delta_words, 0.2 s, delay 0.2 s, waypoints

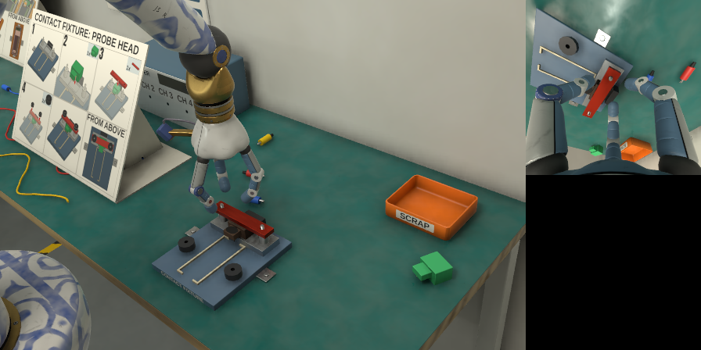R -118 574 790, 0 100 0, 69 0 72, 47, tips 0 -39 146, 25 14 148, -24 14 148. Base. Camera 651, -6 57 82, 99 11 0

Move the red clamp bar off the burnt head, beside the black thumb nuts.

R right 1 close 8t500499500i493496500m506496500 B500500500
